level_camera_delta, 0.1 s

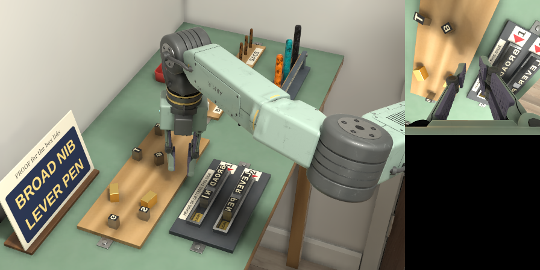R -33 815 952, -4 100 0, 100 4 1, 23. Base. Camera 1685, 1 62 79, 100 -1 0

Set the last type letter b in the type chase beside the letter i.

R470500543500467497500 B500500500
